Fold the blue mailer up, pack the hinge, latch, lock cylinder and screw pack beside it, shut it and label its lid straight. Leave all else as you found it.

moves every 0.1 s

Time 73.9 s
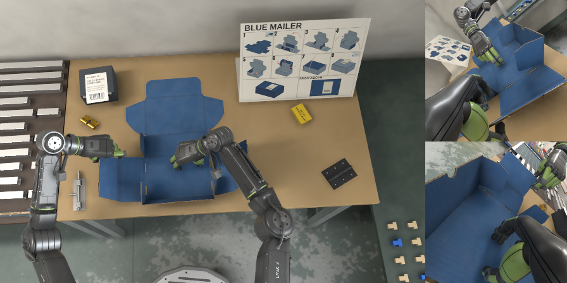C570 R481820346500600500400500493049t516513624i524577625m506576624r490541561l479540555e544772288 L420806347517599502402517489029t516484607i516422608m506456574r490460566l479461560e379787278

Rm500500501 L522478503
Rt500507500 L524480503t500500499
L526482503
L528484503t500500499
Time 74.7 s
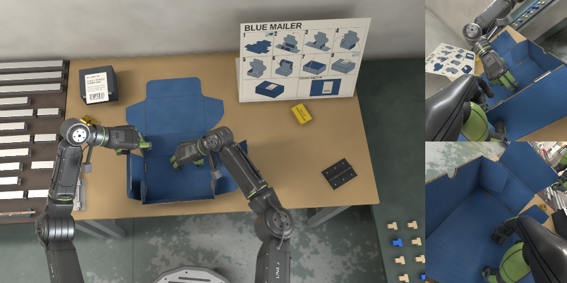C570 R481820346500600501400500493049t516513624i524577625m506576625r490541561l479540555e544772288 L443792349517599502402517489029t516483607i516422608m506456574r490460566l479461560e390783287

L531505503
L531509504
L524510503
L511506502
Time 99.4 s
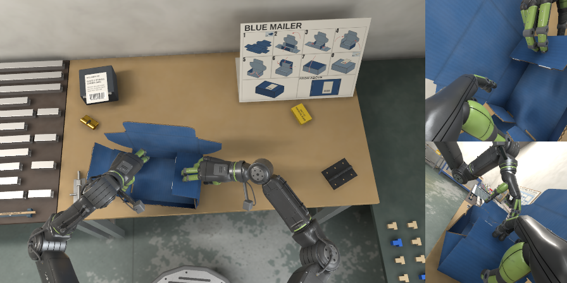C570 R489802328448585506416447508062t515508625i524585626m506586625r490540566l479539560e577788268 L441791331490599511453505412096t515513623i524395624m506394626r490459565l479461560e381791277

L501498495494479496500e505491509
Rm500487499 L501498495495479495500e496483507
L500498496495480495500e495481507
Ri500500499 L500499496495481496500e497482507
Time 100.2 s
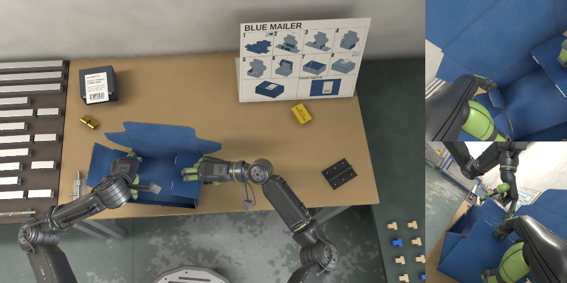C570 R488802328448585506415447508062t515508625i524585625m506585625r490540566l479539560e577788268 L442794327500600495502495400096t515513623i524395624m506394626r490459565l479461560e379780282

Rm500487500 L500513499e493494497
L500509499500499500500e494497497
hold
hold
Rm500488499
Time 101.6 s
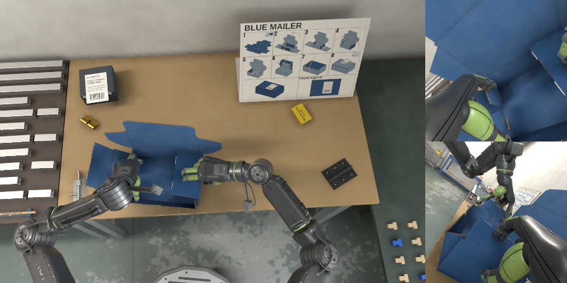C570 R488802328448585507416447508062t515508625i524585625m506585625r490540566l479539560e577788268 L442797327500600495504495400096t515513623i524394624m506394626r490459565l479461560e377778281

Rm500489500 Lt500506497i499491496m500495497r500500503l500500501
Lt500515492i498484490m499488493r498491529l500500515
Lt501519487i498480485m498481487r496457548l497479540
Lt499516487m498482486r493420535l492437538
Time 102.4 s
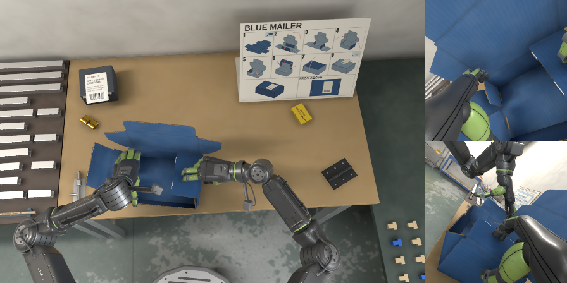C570 R489802328448585507416447508062t515508625i524585625m506585625r490540566l479539560e577788267 L442797327500600495504495400096t514536606i521371607m504370608r487370605l470380590e377778281

L495503499l500496495
L487511498500500499500l499496495
L485517497
Rm499489499 L491517497
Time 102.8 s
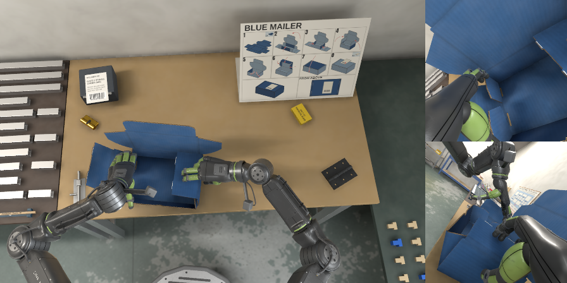C570 R489802328448585507416447508062t515508625i524585625m506585625r490540566l479539560e577788267 L437802326500600495504495400096t515537606i521370607m504370608r487369604l470378587e373780277

L497516497l499497496
L499515495
L500513494
hold
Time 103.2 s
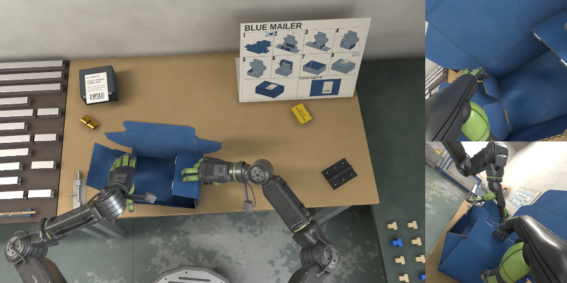C570 R489802328448585507415447508062t515508625i524585625m505585625r490540566l479539560e577788268 L437806324501600498504498400096t515537606i521370607m504365604r487369604l470377586e370782273

Rm501490499 Lm500505505
Lm500507506
Lm500508506
R501507500499500500500m501490500 Lm500509507
R500504500499500505500e500506496 Lm500510507
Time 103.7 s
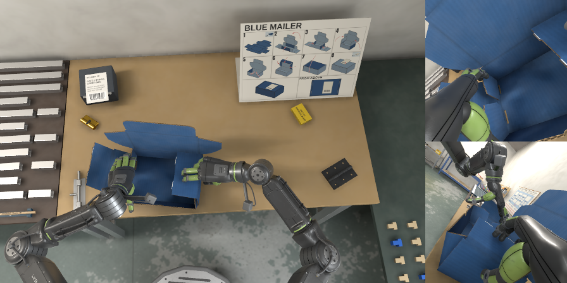C570 R489802328447584507416446508062t515508625i524585625m506585625r490540566l479539560e577788267 L437806325501600499504499400096t515537606i521370607m504365605r487369604l470377586e370782273

R499501501500499510500e498511495 Lm500510508
R498498501501499512500 Lm500511508
R499497501501500509500m501496499
R500498501500500504500m501500500 Lm500511507
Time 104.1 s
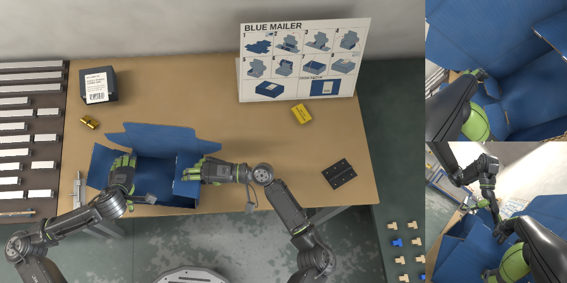C570 R487801328434575507426434507058t515508625i524585625m507577625r490540566l479539560e576794265 L437806325501600500504500400096t515537606i521370607m504367607r487369604l470377586e370782273

Rm500502500 Lm500511507
Rm500504500 L499508498m500512507
Rm500505500
Rm500505500 Lm500513507
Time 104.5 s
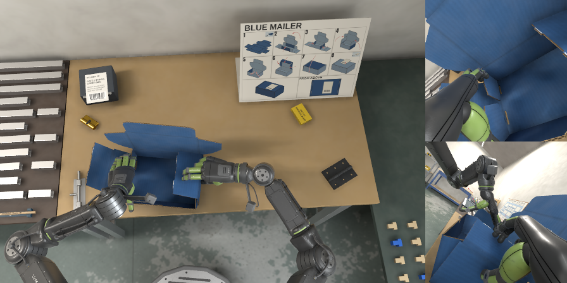C570 R487800329433574507426433508060t515508625i524585625m507581625r490540566l479539560e576794265 L437806325500600500504500400096t515537606i521370607m504367607r487369604l470377586e370782273

Rm499505500 Lm500513508
R499500499
Rt499501499m499503500 Lm500514508
R499501500m500502501
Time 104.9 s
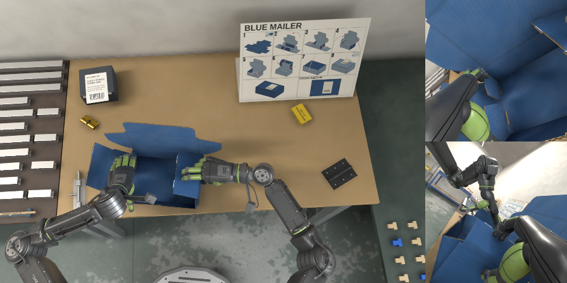C570 R487801328433574507426433507062t515508624i524585625m506585625r490540566l479539560e576794265 L437805325501600500504500400096t515537606i521370607m504368607r487369604l470377586e370782273

hold
R499500500t500501500 Lm500515508
hold
Lt487492507
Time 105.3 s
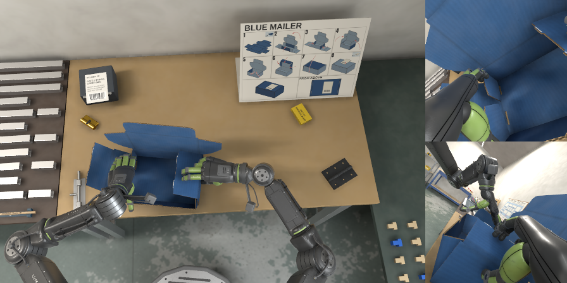C570 R487801328433574507426433508063t515508624i524585625m506587625r490540566l479539560e576794265 L437805325501600500504500400096t514536606i521370607m504368608r487369604l470377586e370782273

Rm500499500 Lt488482512
Lt488478512
Rt500501501 Lt494479509
Lt496471508
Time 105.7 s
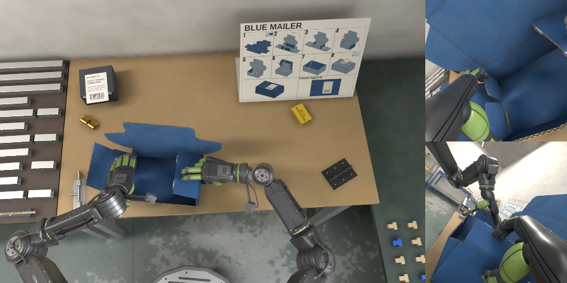C570 R487801328433574507426433508063t515508624i524585625m506587625r490540566l479539560e576794265 L437805325501600500504500400096t500514620i521370607m504368608r487369604l470377585e370782273

Rm500498500 Lt496464506
Lt496466502
Lt499484501
Lt501487501
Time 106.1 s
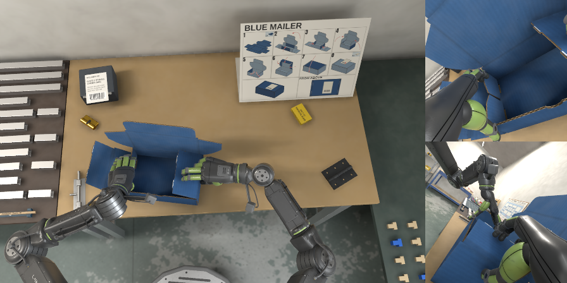C570 R487801328433574507426433507062t515509625i524585625m506586625r490540566l479539560e576794265 L437805324500600500504500400096t495489623i521370607m504369608r487369604l470377585e370782273

Rt500500499 Lt504493502
hold
hold
hold
Lt484519492l500499499
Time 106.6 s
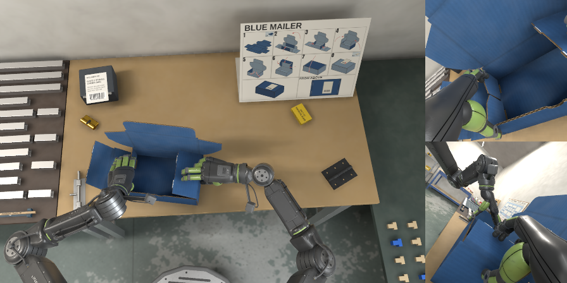C570 R487801328433574507426433507062t515509624i524585625m506585625r490540566l479539560e576794265 L437805325500600500504500400096t498486625i521370607m504370608r487369604l470376585e370782273

Lt484518493
hold
Lt496505497
Rt500500501
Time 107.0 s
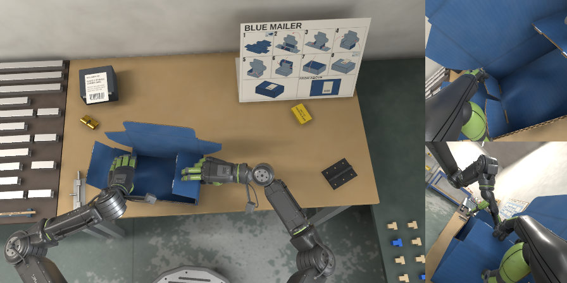C570 R487801328433574507426433507062t515509624i524585625m506585625r490540566l479539560e576794265 L437805325500600500504500400096t482504617i521370607m504371609r487369604l470376584e370782273

hold
hold
Lt497503498
Rm500498500 Lt494507495
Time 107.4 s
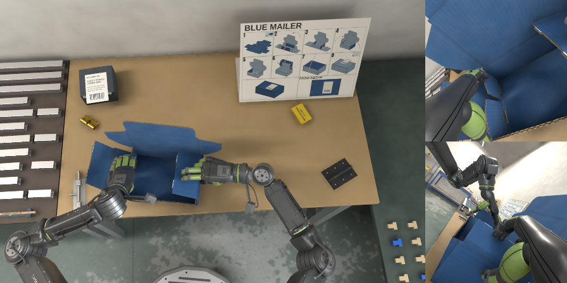C570 R487801328433574507426433507062t515508625i524585625m506586625r490540566l479539560e576794265 L437805325500600500504500400096t481505616i521370607m504371609r487369604l470376584e370782273

Lt493508494
hold
Rt500500499
hold
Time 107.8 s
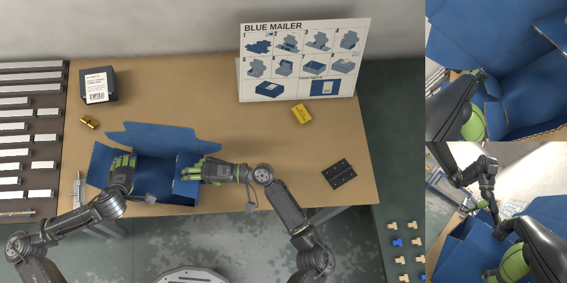C570 R487801328433574507426433507062t515508625i524585625m506585625r490540566l479539560e576794265 L437805325500600500504500400096t477514611i521370607m504371609r487369604l470376584e370782273

Lt520512501m500499500l500499499
Lt534521496
Lt531519494
Lt518510495m500501502
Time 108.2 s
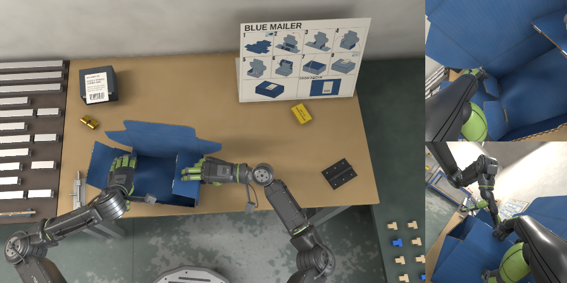C570 R487801328433574507426433507062t515508624i524585625m506585625r490540566l479539560e576794265 L437806324500600500504500400096t507533609i521370607m504368606r487369604l469375583e370782273

Lt508504497m500502503
Lm500503504
Rm500499499
L500507500494501500500t501500500m500505505
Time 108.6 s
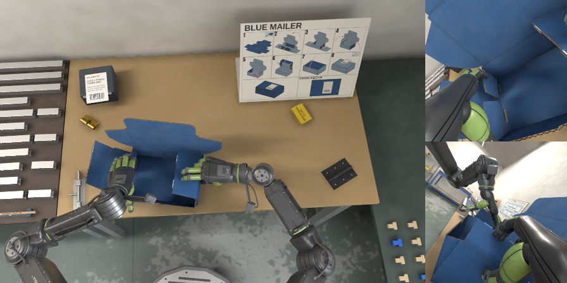C570 R487801328433574507426433507062t515508624i524585625m506585625r490540566l479539560e576794265 L437806324500600500504500400096t515537606i521370607m503366605r487369604l469375583e370782273

Lm501506506
Lm501507506
Lt494498502m501507506
Rt500500501m500500501 Lt488488509m501507506
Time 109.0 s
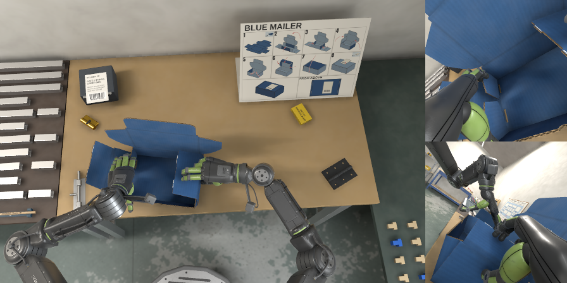C570 R487801328433574507426433507062t515508624i524585625m506585625r490540566l479539560e576794265 L437806325500600500504500400096t512535608i521370607m503367606r487369604l469375583e370782273

Lt490479513
Lt491481510
Lt495477508
Lt496476506
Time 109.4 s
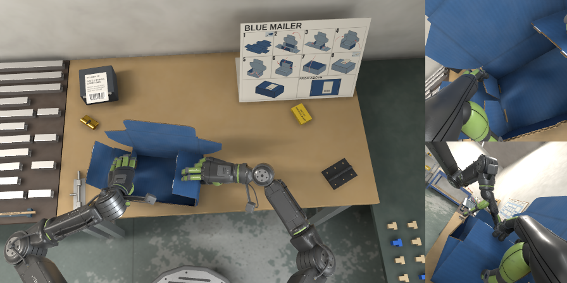C570 R487801328433574507426433507062t515508625i524585625m506585625r490540566l479539560e576794265 L437805324500600500504500400096t501511621i521370607m503368607r487369604l469375583e370782273

Lt494474504
Lt496484502
Lt498496500
Lt501505500m501504504
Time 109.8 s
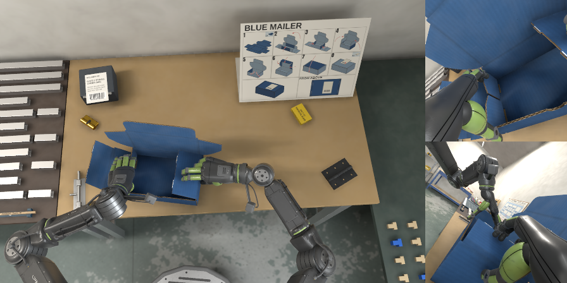C570 R487801328433574507426433507062t515508625i524585625m506585625r490540566l479539560e576794265 L437805324500600499504499400096t497494624i521370607m504368607r487369604l469375583e370782273

Lt503505500m500502503
hold
hold
hold
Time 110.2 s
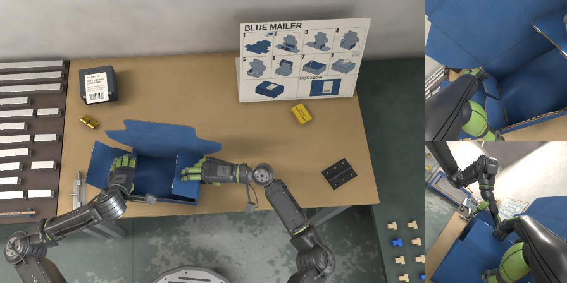C570 R487801328433574507426433507062t515508625i524585625m506585625r490540566l479539560e576794265 L437806324500600500503500400096t499498624i521370607m503366607r487369604l469375583e370782273

hold
hold
R497504501499501492500t500503500i500495501m500495500
R494508501498501484500i500494500
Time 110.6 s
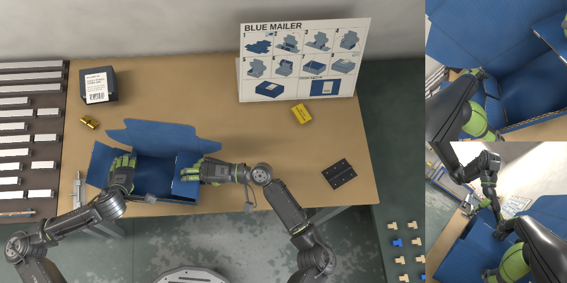C570 R486802328440579507421439509059t515509625i524583626m506584626r490540566l479539560e576792266 L437806324500600500503500400096t499499623i521370607m503366606r487369604l469375583e370782273

R493509501498502482500t500503500
R493509501498502483500t500499500i500501500m500499500
R496507501498501486500t501505500i500499500m500499500r500500499l500500499
R499505501499500490500t501507499m500498499r500500497l500500497
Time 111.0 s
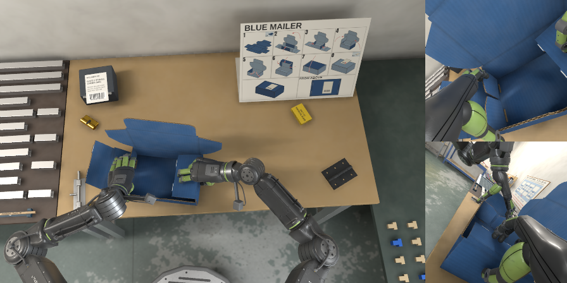C570 R485805328459591505410459512055t515511625i524581625m506582625r490540566l478539559e575784271 L437806324500600500503500400096t499499623i521370607m503366606r487369604l469375583e370782273

R500505501499500493500t501507499i500496499m500497499
R501504500499500494500t500506499i500495499m500495499r500500497l501500497
R501504500499500493500t500505500i500494500m500495500r500500497l501501498
R502505500499500493500t500505500m500495500
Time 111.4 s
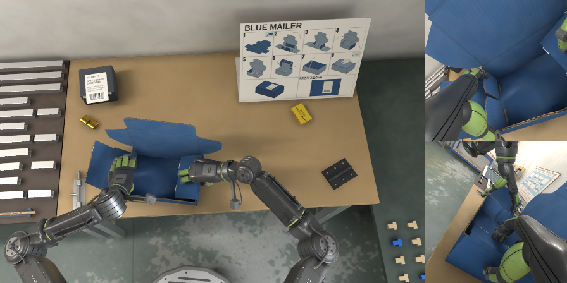C570 R486807328469595504406469512046t515516624i524577625m506578625r491540562l479540556e575781273 L437806324500600500503500400096t499499623i521370607m503366606r487369604l469375583e370782273

R503505500499500494500t501505500i500495500m500496500r499501498l500501499
R504505500499500495500t501505500i499495500m500496500
R505504500500500497500t500505500i500495500m500496500e502494501
R505506500500500498500t500504500i500495500m500496500
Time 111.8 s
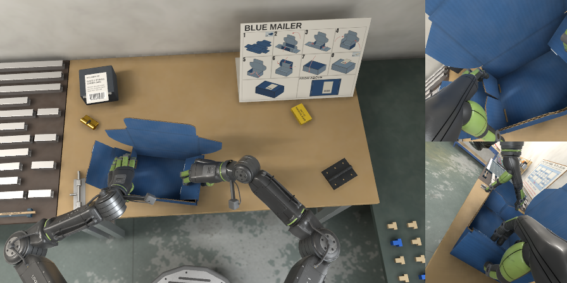C570 R488809328475597504404475512038t515522624i524574626m506574625r490541561l479541555e575778274 L437806324500600500503500400096t499499623i521370607m503366606r487369604l469375583e370782273

R504513498t500505499m500496499
R503520497499500498500m500496499
R503522497497500490500 Lt498495501
R502523497496500482500 Lt497493501
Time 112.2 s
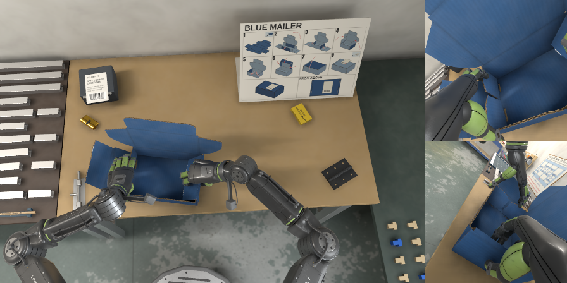C570 R488811328484599504402483512032t515525623i524572625m506571624r489543557l478540555e574777275 L437806324500600499503499400096t498496624i521370607m504365606r487369604l469375583e370782273

R501524497495500479500 Lt496493500
R501524497494501480500t500503500i500496499m500497500 Lt496493500
R502523496495501486500m500497500 Lt498495500
R503521496t500503500i500497500 Lt500498500
